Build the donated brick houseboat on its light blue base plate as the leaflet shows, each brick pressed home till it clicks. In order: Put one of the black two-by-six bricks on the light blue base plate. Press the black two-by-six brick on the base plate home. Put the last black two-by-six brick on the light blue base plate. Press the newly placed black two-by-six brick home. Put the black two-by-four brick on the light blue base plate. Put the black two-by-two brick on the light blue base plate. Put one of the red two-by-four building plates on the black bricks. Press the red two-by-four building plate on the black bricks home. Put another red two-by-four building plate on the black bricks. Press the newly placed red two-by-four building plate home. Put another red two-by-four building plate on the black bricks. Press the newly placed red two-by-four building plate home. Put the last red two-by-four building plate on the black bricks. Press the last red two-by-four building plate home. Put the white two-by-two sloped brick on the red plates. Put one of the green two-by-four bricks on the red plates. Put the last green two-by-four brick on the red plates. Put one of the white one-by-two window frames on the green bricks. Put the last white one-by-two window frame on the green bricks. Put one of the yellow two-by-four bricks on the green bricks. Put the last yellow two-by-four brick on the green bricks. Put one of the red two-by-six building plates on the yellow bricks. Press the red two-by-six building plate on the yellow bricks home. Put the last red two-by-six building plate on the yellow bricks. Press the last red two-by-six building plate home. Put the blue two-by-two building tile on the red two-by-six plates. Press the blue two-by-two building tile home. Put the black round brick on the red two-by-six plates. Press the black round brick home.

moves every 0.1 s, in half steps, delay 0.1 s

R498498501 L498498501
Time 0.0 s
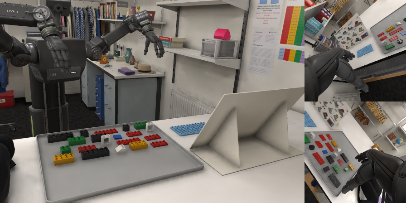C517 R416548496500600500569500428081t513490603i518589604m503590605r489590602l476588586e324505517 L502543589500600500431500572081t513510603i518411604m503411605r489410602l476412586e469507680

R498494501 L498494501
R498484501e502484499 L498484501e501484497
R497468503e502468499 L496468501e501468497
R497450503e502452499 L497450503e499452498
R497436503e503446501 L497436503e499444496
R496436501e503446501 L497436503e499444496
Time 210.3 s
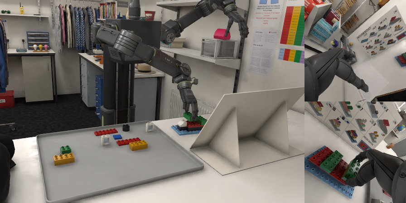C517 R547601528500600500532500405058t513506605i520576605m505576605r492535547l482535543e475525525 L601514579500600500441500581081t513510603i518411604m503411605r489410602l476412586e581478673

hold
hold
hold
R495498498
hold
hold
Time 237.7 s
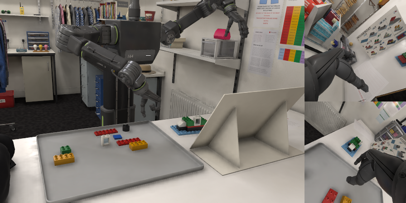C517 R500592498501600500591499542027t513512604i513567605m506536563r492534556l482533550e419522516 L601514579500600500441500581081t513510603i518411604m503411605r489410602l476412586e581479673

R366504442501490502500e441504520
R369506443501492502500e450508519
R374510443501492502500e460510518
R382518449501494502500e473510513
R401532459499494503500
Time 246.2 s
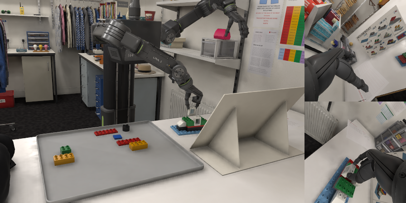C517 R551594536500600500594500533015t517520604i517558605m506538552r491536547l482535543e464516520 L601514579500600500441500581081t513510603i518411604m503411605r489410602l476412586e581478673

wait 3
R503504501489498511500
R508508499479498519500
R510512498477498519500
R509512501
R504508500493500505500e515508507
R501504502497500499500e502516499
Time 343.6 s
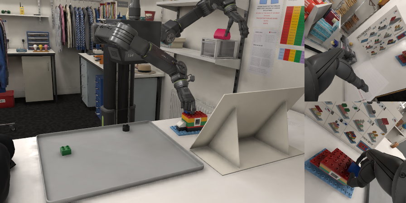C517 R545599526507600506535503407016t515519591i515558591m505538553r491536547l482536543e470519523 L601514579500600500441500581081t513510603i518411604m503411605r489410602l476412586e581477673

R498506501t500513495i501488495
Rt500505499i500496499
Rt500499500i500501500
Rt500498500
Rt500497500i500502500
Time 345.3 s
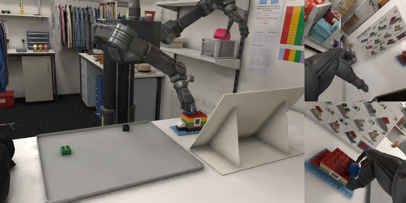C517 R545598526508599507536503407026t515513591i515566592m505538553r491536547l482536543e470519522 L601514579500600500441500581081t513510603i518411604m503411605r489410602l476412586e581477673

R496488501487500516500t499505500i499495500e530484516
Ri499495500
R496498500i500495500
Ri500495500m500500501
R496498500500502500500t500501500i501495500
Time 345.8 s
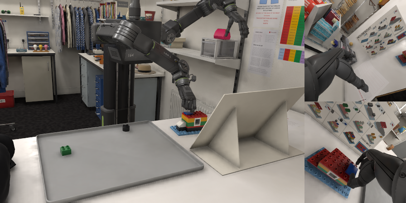C517 R545597526500600500535500406017t514518591i514559592m505537562r491534555l482533550e474516524 L602514579500600500441500581081t513510603i518411604m503411605r489410602l476412586e581477673

R496498500500504500500t500503500i500495500
Rt501504500i501495500
Rt501504500i501495500
Rt501504500i501495500
Rt500503500i500495500
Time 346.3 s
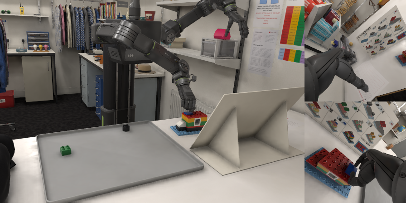C517 R545596526500600500534500406009t515523591i515552592m505536562r491534555l482533550e474516524 L601514579500600500441500581081t513510603i518411604m503411605r489410602l476412586e581477673

Rt500503500i500495500
Rt500503500i501495500
Rt500504500i501495500
Ri501496499
Rt500504499
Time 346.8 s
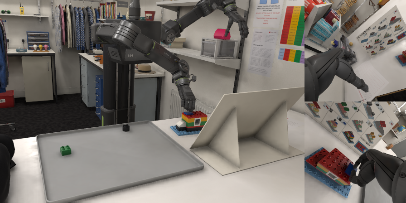C517 R545596526500600500534500406000t515528591i516544592m505536562r491534555l482533550e474516524 L601514579500600500441500581081t513510603i518411604m503411605r489410602l476412586e581477673

Rt500505500
Rt500505499
Rt500505500
Rt500505499
Rt500503498i500496498l500500499
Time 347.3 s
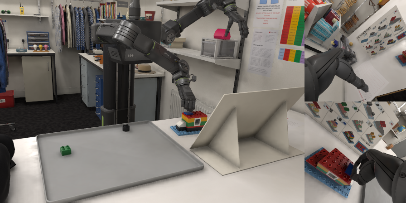C517 R545596526500600500534500406000t515533591i517543591m505536562r491534555l482533550e474516524 L601514579500600500441500581081t513510603i518411604m503411605r489410602l476412586e581477673

Ri500497499m500500498r500500498l500500498
Rm500500497
Rr500500498l501500498
Rm500500497r500500498
Rr500500498l500501498
R498500501
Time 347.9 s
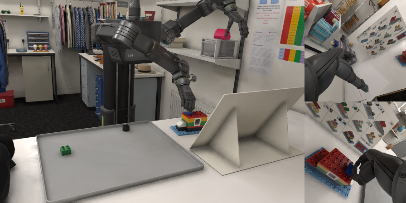C517 R545596526500600500534500406000t514533590i516543591m505537559r491534552l483533548e474516524 L601514579500600500441500581081t513510603i518411604m503411605r489410602l476412586e581477673

R497504503499502498500r500501499
R497508503499504498500
R497510503t501502499
R496510501
R498512501500500500500
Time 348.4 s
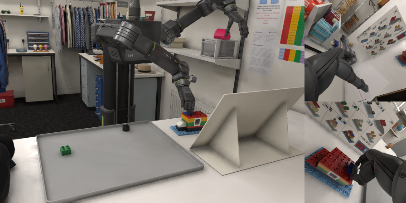C517 R545598526500600500532500405000t514533590i516542591m505536558r492535551l482534546e474518525 L601514579500600500441500581081t513510603i518411604m503411605r489410602l476412586e581477673

R496516500500498500500
R496520501500496500500t500502499
R496524501t501507496i501493496
Rt502514493i503488492m500501499r500500499l500500499
Rt503516491i503486491m500500498r500500498l500501498
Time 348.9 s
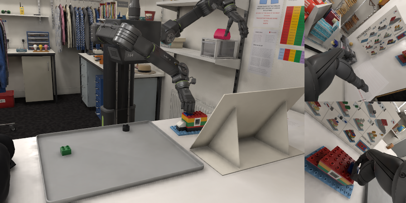C517 R545600526501600499534499406000t515534589i517542590m505536558r492535551l482534546e474519525 L601513579500600500441500581081t513510603i518411604m503411605r489410602l476412586e581477673

Rm500500497
Rr500501498l501501498
Rm500500498r500501498l500501498
Rm500501498
hold
Rr500501499
hold
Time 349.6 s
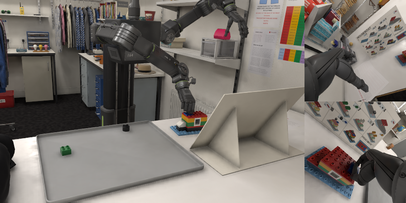C517 R545600526501600499534499406000t514534589i516542590m506538553r492536547l481535543e475519525 L601514579500600500441500581081t513510603i518411604m503411605r489410602l476412586e581477673

R496516500
R496508501
R498498501
R498488501
R498478501e500484500
R496470501t503516490i503486490e500476500 Le504504499
R495466504i503486489
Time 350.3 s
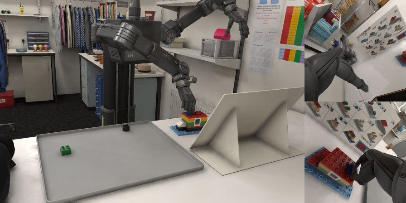C517 R546598526500600500534500406000t514534590i516541591m506538553r492537547l481535543e474518525 L602514579500600500441500581081t513510603i518411604m503411605r489410602l476412586e581477673

R495470504t503516489
R496472501
R497482499
hold
Rt502512493i502489493m500501498r500501498l500501499
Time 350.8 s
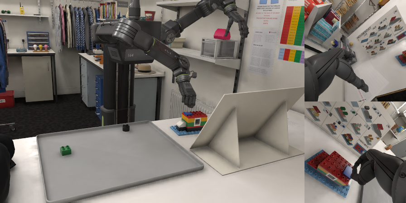C517 R545592526500600500534500406000t514534590i516542591m506538553r492537547l481535543e473514524 L601514579500600500441500581081t513510603i518411604m503411605r489410602l476412586e581478673

Rt501507496i501494496
Rt500501499i500499499l500501499
Ri500500499r499500500l500499500
Rt500498502i499504504m500498504
Rt499486511i498519513m499497521r500499501
Rt498470515i499534515m498517546r500498503l500500502
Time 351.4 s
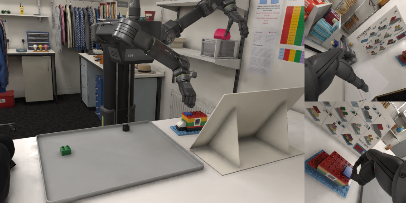C517 R545592526500600500534500406000t514533591i516543592m506538552r491537546l481536542e473514524 L601514579500600500441500581081t513510603i518411604m503411605r489410602l476412586e581478673

Rt497463510i504540507m500547548r501497505l501498503
Rt500471502i503527499m499547530r500499506l501498504
Rt501483498i505512498m501531508r500499504l501498506
Rt501492498i503505499m501516500
Rr500500502
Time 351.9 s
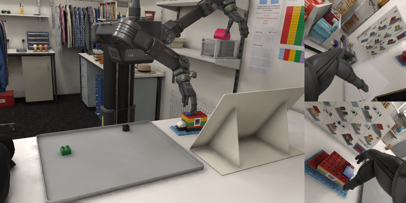C517 R545592526500600500534500406079t513492604i518588605m504580606r492534552l482533547e473514524 L601514579500600500441500581081t513510603i518411604m503411605r489410602l476412586e581478673

Rt500499500r500500502
R496496501t500502501i500498501m500498500r500500502
R490488497t500508502i500493501m500491500
R481476494t500512501i500488501m500488500r500500501
R457472482500498500500t500511501i500489500m500489500
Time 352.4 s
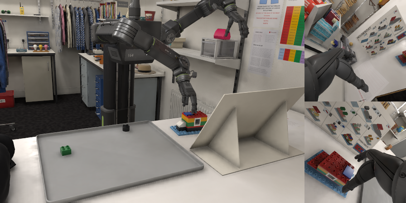C517 R545592526500600500534500406081t513492604i520586605m505585605r492534555l482533550e473514524 L601514579500600500441500581081t513510603i518411604m503411605r489410602l476412586e581478673

R428474469t500511500i500490500m500488500e434474472
R401484454500496500500t500510500i500490500m500490500e405472465
R381494447500496500500t500509500i500496500m500495500e388476465
R369502449500494500500t500503500i500497500m500497500
R363504456501494502500t500503500i500498500
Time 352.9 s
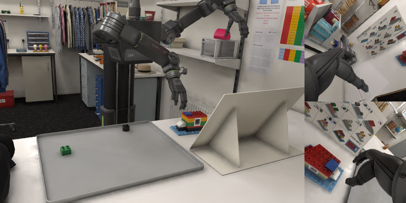C517 R531588519501600500536499407047t513509605i520569606m505568606r492534555l482533550e458508518 L601514579500600500441500581081t513510603i518411604m503411605r489410602l476412586e581478673

R358506471501494502500t500504499i500497499m500497499
R357506484t500500499i500499500m500499500e359498496
R356512499501496502500t499500500e355514506
R359518511501496502500t500499500e346542518
R370538518501496502500i500499500e352568527
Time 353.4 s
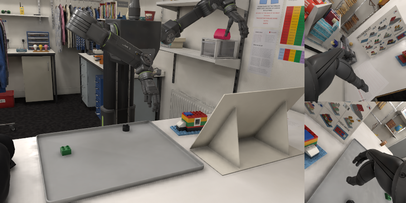C517 R501589513501600500539499408043t513512604i520567606m505566605r492534555l482533550e428508515 L601514579500600500441500581081t513510603i518411604m503411605r489410602l476412586e581478673

R384556521500496500500e370580535
R412570521e408576535
R439572519500498500500e443564526
R466564513501498502500e477546513
R484550508e493532505
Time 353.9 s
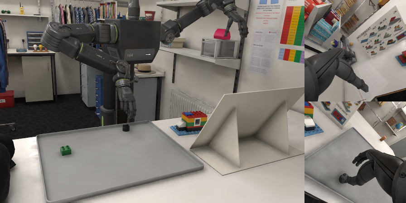C517 R479600517501600500542500409042t513512604i520566606m505567605r492534555l482533550e403523521 L601513579500600500441500581081t513510603i518411604m503411605r489410602l476412586e581478673

R494532507e501524502
Re500512500
hold
hold
hold
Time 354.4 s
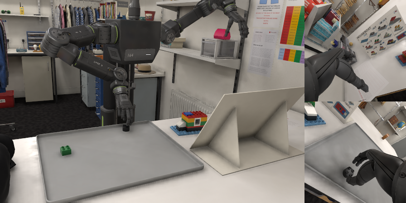C517 R477607517500600500542500409042t513512604i520566606m505567605r492534555l482533550e402528522 L601514579500600500441500581081t513510603i518411604m503411605r489410602l476412586e581478673

R498498501
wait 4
R499500503
R501500504
hold
hold
hold
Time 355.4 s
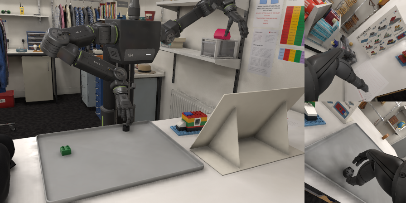C517 R477607518500600500542500409042t513512604i520566606m505567605r492534555l482533550e402528522 L601514579500600500441500581081t513510603i518411604m503411605r489410602l476412586e581478673

R498508501499498498500
R498518501
R498528501
R498528501
R498524501
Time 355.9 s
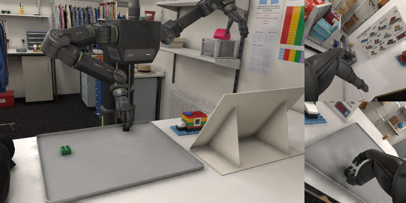C517 R477610517500600500543500410042t513512604i520566606m505567605r492534555l482533550e402529522 L601514579500600500441500581081t513510603i518411604m503411605r489410602l476412586e581478673

R498518501
R499510503
hold
hold
Rt500503500i500497500m500497500
Rt500505500i500495500m500495500
